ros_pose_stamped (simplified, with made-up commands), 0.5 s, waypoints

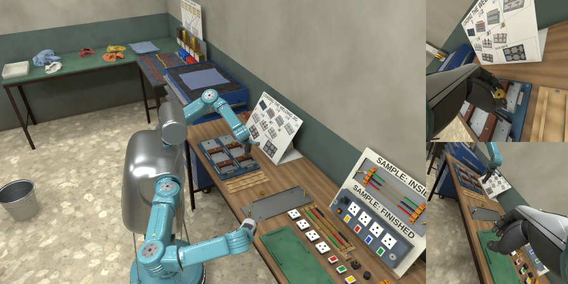R 392 -437 192, 15 21 -97, 55 79 26, 22, tips 15 29 124, 22 65 125, 4 65 125. L 534 171 127, 0 0 -100, -40 -92 0, 18, tips 16 -30 124, 24 -62 125, 6 -63 125. Base. Camera 173 -1203 1198, 10 81 -57, 99 -15 -4
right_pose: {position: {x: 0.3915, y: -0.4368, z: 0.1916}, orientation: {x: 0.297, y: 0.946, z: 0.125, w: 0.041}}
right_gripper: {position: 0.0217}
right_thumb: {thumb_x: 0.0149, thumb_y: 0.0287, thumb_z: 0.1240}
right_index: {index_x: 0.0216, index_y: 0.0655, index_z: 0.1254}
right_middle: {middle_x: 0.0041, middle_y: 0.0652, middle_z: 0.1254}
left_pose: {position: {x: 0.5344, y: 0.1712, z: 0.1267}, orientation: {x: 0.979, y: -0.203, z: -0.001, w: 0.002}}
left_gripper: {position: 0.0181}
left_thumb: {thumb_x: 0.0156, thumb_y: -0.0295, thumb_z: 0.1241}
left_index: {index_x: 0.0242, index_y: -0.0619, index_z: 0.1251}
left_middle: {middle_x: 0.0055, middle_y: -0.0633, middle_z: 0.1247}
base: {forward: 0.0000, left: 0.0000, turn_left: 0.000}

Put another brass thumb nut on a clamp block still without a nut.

right_pose: {position: {x: 0.3914, y: -0.4367, z: 0.1917}, orientation: {x: 0.296, y: 0.946, z: 0.125, w: 0.041}}
right_gripper: {position: 0.0221}
right_thumb: {thumb_x: 0.0147, thumb_y: 0.0287, thumb_z: 0.1240}
right_index: {index_x: 0.0215, index_y: 0.0655, index_z: 0.1254}
right_middle: {middle_x: 0.0040, middle_y: 0.0654, middle_z: 0.1254}
left_pose: {position: {x: 0.5345, y: 0.1711, z: 0.1267}, orientation: {x: 0.979, y: -0.204, z: -0.002, w: 0.001}}
left_gripper: {position: 0.0031}
left_thumb: {thumb_x: 0.0175, thumb_y: -0.0547, thumb_z: 0.1146}
left_index: {index_x: 0.0217, index_y: -0.0490, index_z: 0.1202}
left_middle: {middle_x: 0.0053, middle_y: -0.0502, middle_z: 0.1191}
base: {forward: 0.0100, left: -0.0484, turn_left: 0.121}
